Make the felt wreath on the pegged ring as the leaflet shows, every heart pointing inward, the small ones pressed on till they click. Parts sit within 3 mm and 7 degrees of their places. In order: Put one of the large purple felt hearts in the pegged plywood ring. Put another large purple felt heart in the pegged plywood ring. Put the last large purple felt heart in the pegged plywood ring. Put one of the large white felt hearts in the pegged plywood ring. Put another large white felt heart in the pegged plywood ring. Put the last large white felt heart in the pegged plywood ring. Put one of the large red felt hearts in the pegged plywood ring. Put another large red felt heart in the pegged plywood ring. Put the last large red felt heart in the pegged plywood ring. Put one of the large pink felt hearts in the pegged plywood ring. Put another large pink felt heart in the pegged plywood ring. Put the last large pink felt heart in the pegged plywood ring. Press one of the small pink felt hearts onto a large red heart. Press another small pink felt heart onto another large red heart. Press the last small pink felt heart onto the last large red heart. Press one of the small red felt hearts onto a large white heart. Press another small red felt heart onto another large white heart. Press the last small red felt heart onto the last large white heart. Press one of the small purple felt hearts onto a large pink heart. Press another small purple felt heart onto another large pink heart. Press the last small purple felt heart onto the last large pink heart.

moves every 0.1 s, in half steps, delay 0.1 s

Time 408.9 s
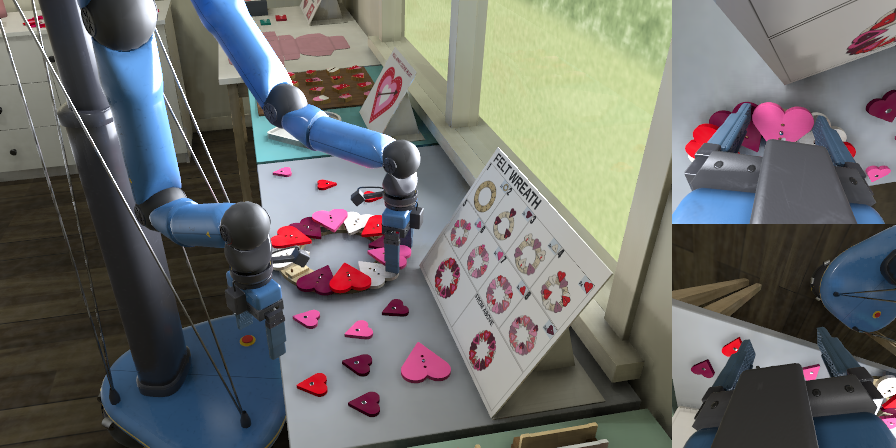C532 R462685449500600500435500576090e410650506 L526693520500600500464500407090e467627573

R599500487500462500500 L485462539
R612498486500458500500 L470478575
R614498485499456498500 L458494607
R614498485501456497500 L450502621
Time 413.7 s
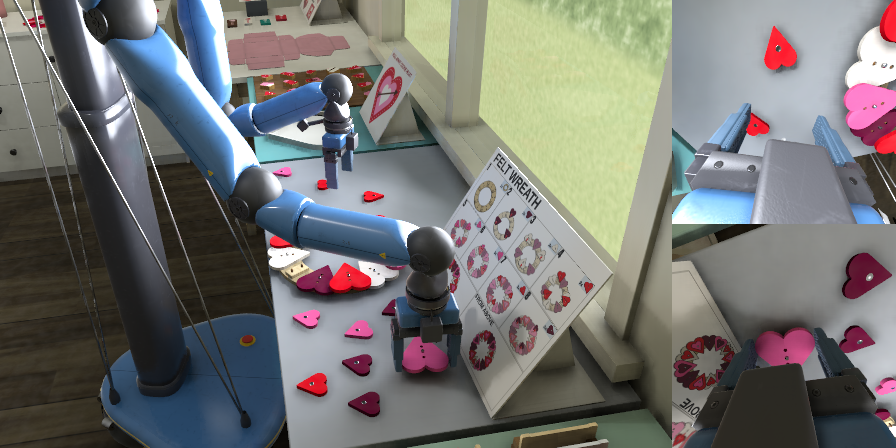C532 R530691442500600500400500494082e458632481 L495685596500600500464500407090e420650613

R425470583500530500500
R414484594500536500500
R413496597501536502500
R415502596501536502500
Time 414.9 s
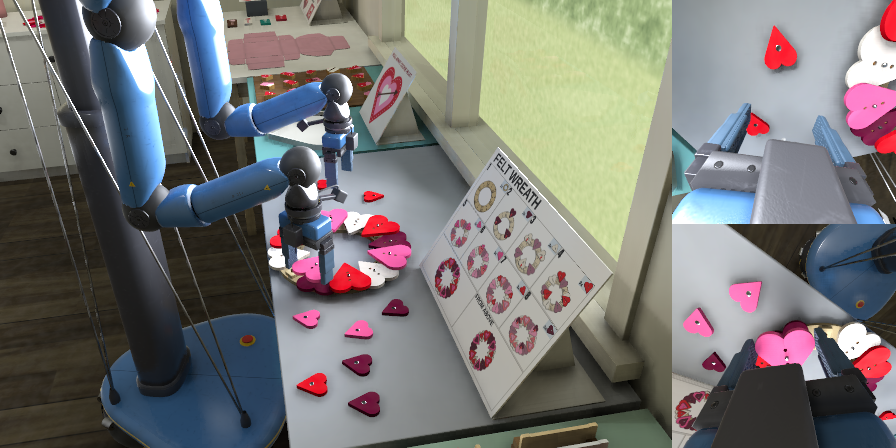C532 R477685499500600499424501565082e401649507 L495685596500600500464500407090e420650613

R461520541503516501500
R483518519501508502500
R497512506
R501506502
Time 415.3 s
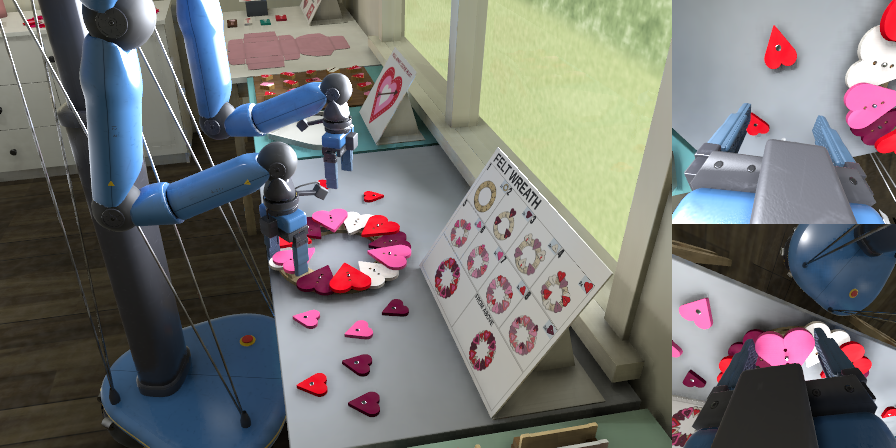C532 R468689509500600500433500575082e390647504 L495685596500600500464500407090e420650613

hold
hold
hold
hold
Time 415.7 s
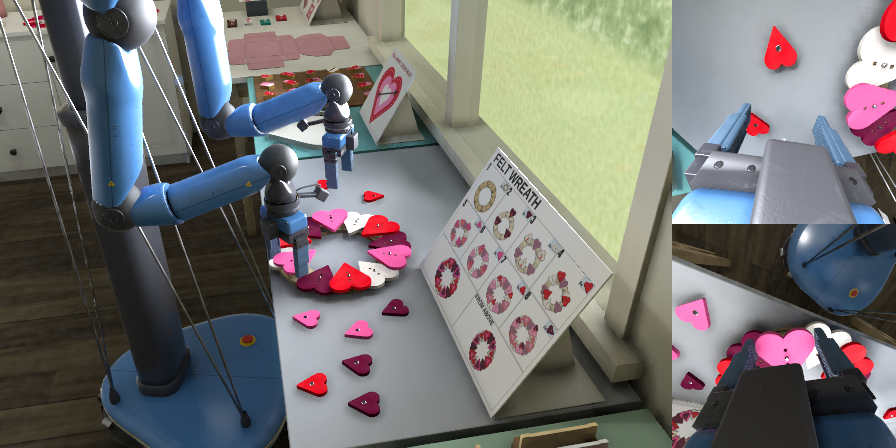C532 R468689510500600500433500575082e390647504 L495685596500600500464500407090e420650613

R500510500
R501520502
R501518502
R500510500
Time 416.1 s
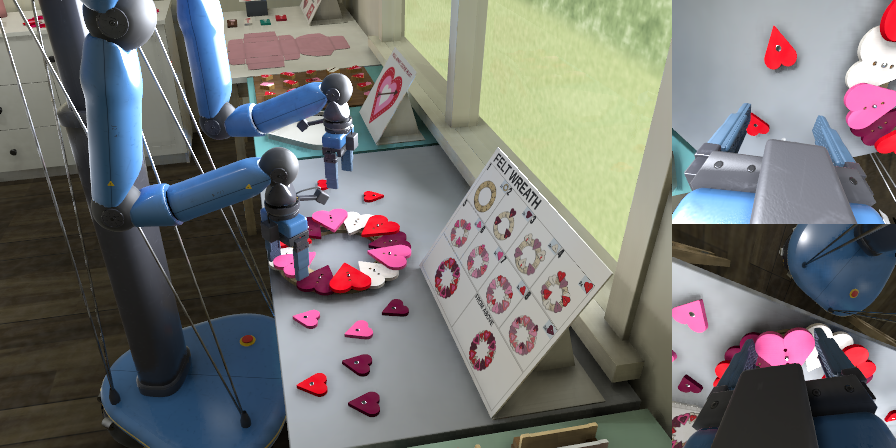C532 R468692510499600500433500575082e390647504 L495685596500600500464500407090e420650613

R498506501
R500506500
R500508500
R500506500499500498508
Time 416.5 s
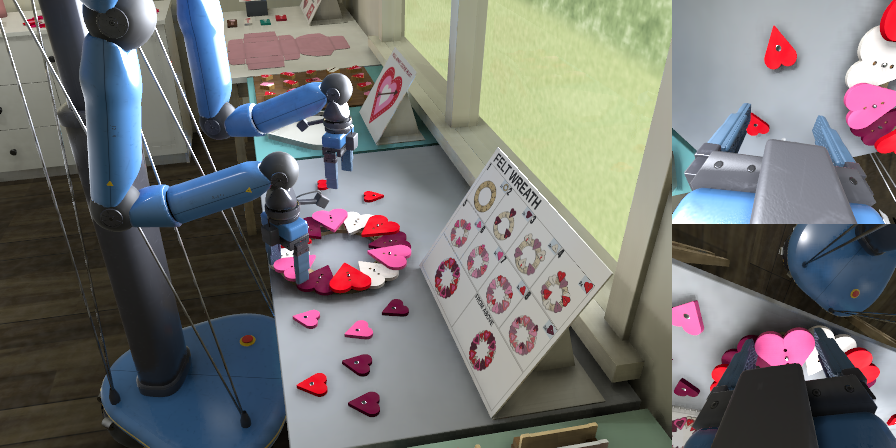C532 R468694510499600500433500575082e389647504 L495685596500600500464500407090e420650613

hold
hold
hold
hold
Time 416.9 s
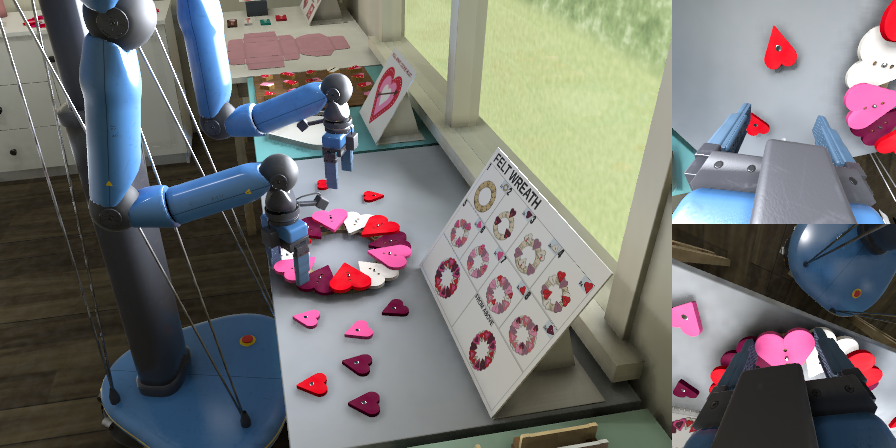C532 R468694510500600499433500575086e389647504 L495685596500600500464500407090e420650613

hold
hold
hold
R500482500
R500462500
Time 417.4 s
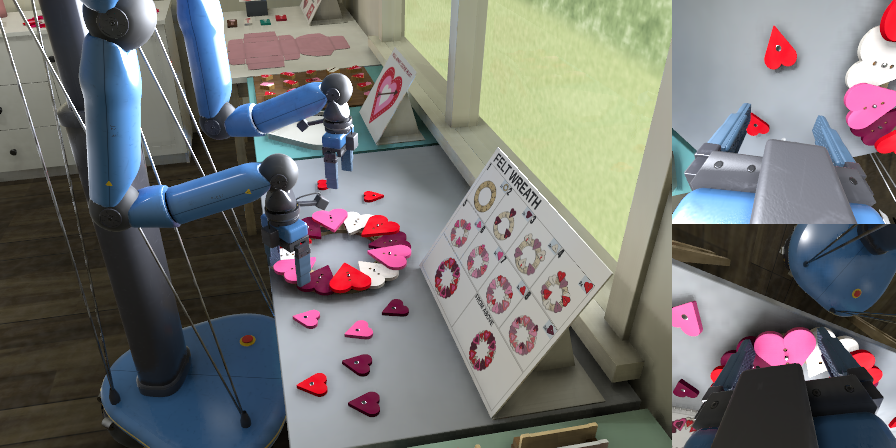C532 R468694510500600499433500575090e389647504 L495685596500600500464500407090e420650613

R500456500
R500462500
R500476500
hold
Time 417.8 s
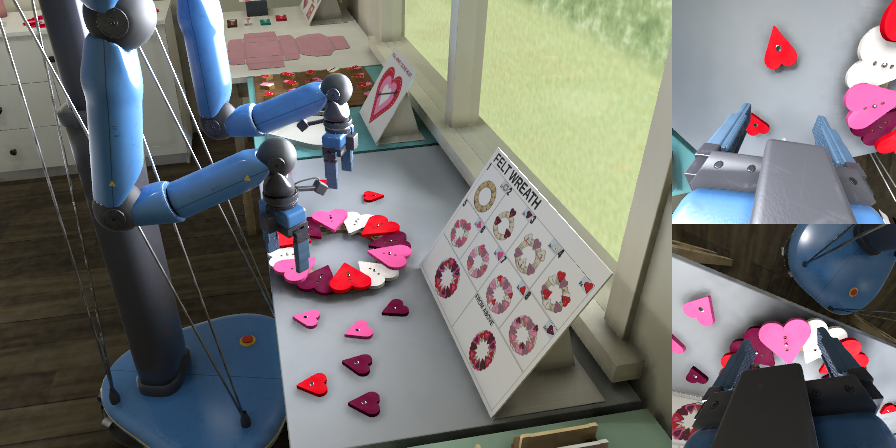C532 R468685510500600500433501575090e390647504 L495685596500600500464500407090e420650613

hold
hold
B499498503
B495490510
B490480520
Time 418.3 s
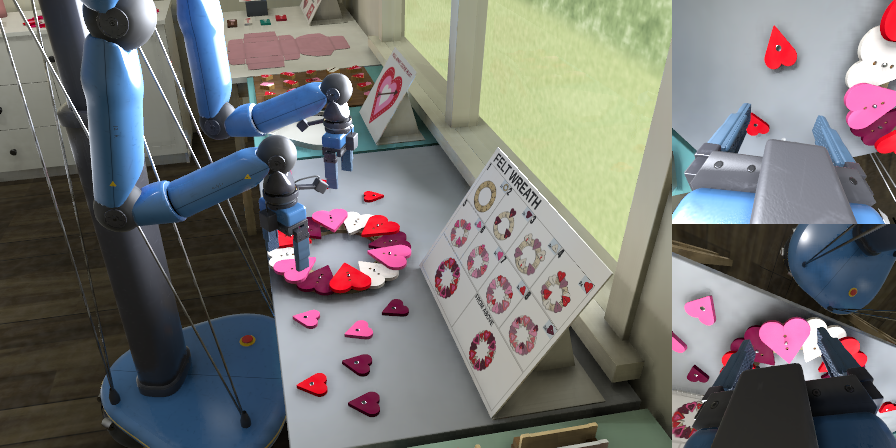C532 R468685510500600499433501574090e391647504 L495685596500600500464500407090e420650613

B486471529
B483465534
B483463535
R499500498 B484466533
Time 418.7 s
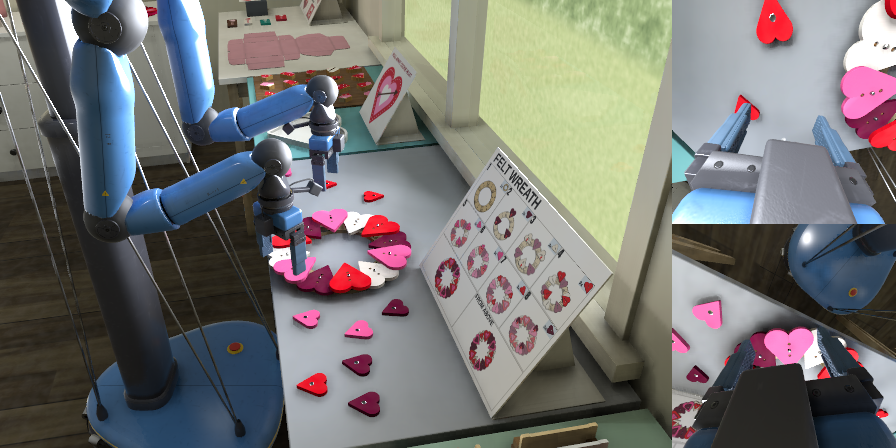C532 R464685503500600499426501568090e388647488 L483685592500600500473500404090e405650600

B487473528
B491482519
B497492509
hold
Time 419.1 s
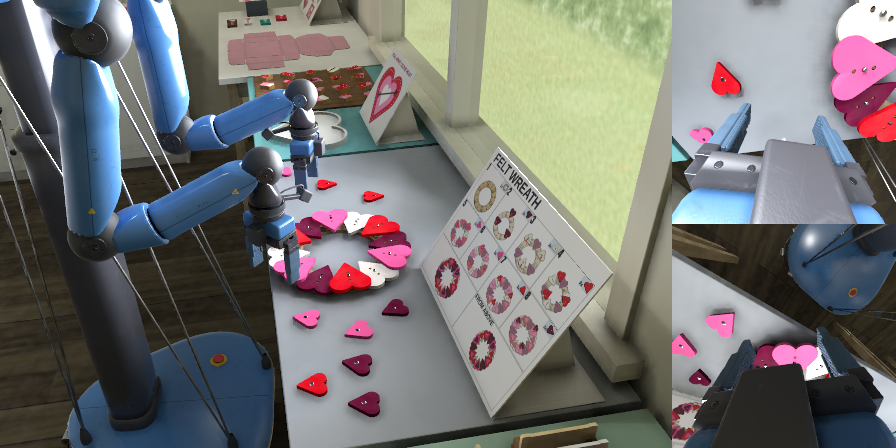C532 R462685498500600500422500562090e388647480 L475685588500600500480500402090e398650593

hold
hold
hold
hold
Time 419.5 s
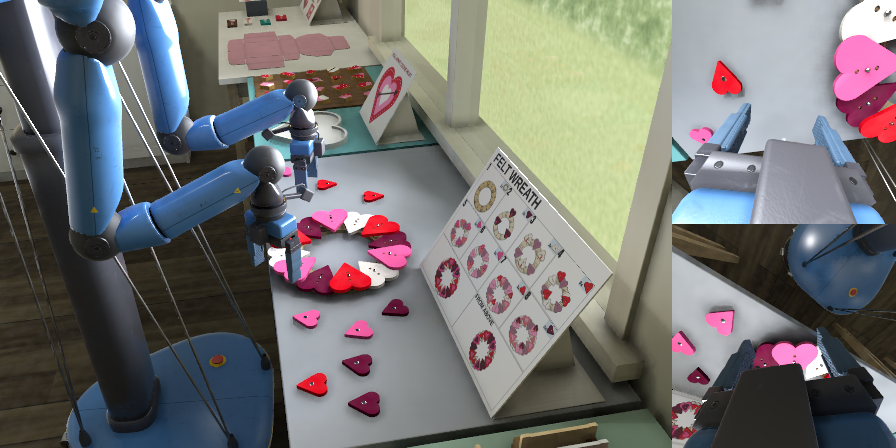C532 R463685499500600499421501562090e388647480 L475685589500600500480500402090e398650592

R514500488500490500478
R534500475501476502500
R562500455501454502500
R586500434500436500500
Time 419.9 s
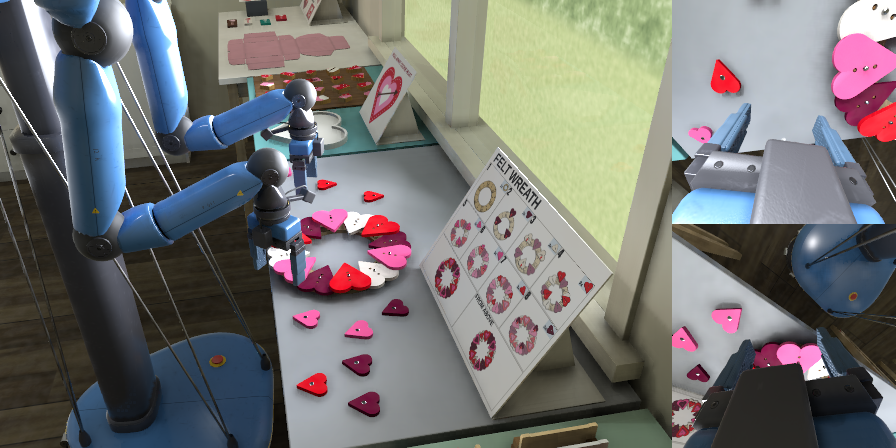C532 R468685495500600500414500550076e395649483 L475685589500600500480500402090e398650592

R595500421499428498500
R599500419499426498500
R600506421500426500500
R593512425500430500500
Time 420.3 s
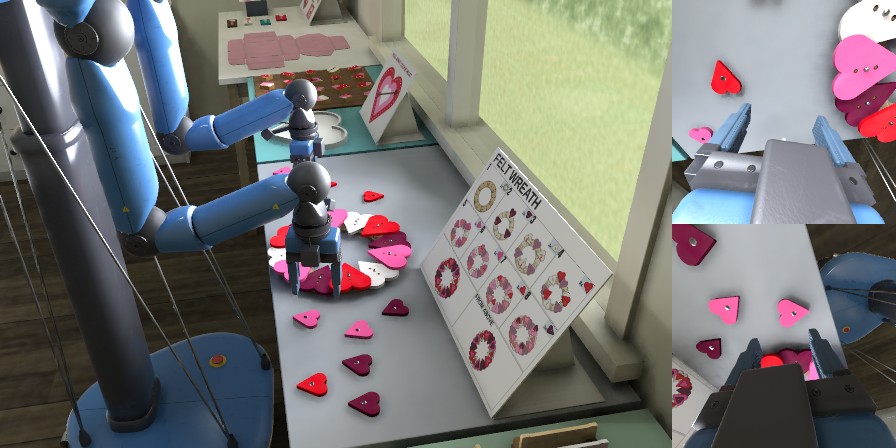C532 R487685480500600501400500505068e410649484 L475685589500600500480500402090e398650592

R569518444499448498500
R543520466499468498500
R519516484497484499500
R505510497
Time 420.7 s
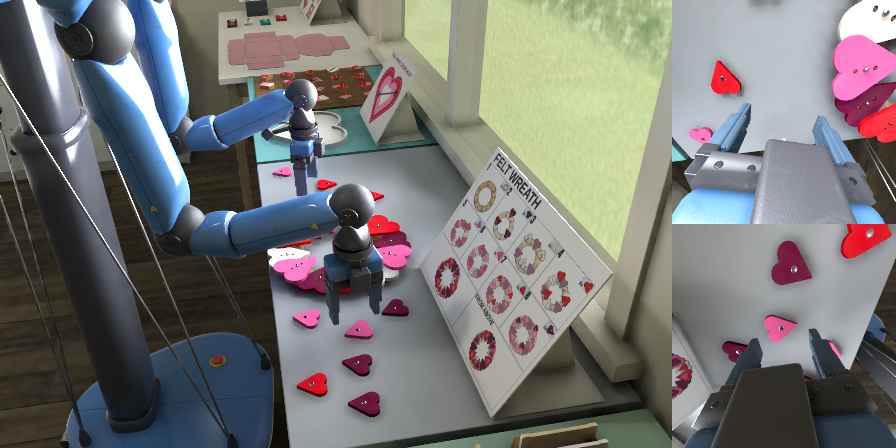C532 R502689467499600501406500465068e426647481 L475685588500600500480500402090e398650592

R499504503499500498500
hold
hold
hold
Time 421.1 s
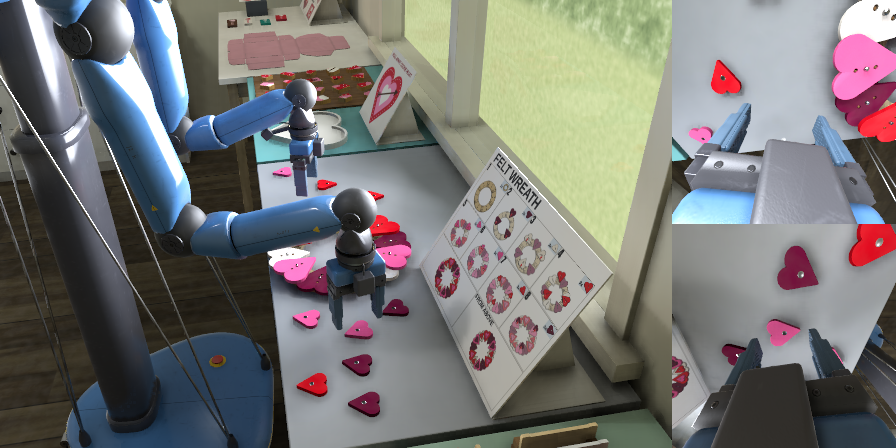C532 R503690467500600500407500463068e426647481 L475685589500600500480500402090e398650592

R499520498
R499538498
R497534499
R498522501500500500475
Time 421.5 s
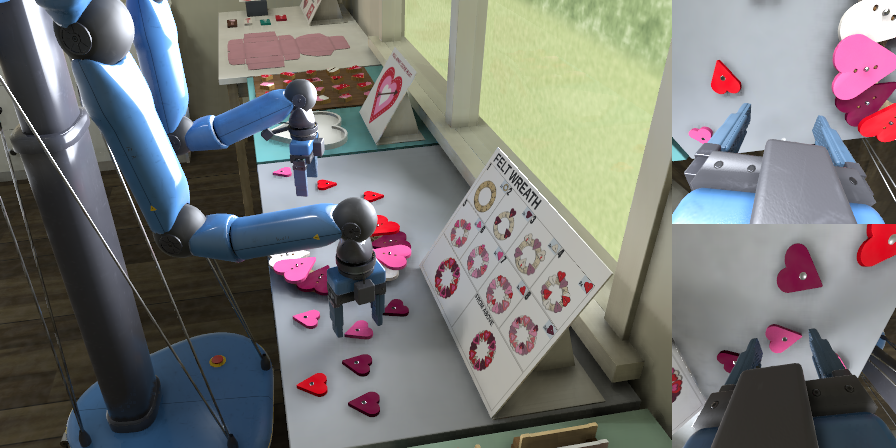C532 R503696467500600500407500463068e425648481 L475685589500600500480500402090e398650592

R500512500
hold
hold
hold
